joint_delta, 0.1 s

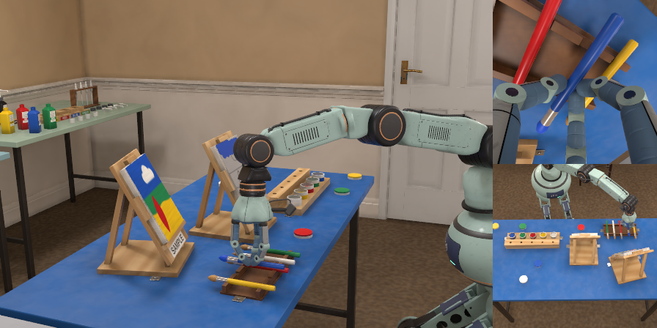R joints -33 61 30 2 74 -45, 572 414 62, 1 16 -99, 23 96 16, 8, tips 0 -18 147, 9 6 144, -5 5 146. Torso joints 177. Base. Camera 427 1634 608, 12 -96 -25, -99 -12 -1

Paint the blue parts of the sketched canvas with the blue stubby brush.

R500497506502493499492t500506498i498498499m504495497 B500500500
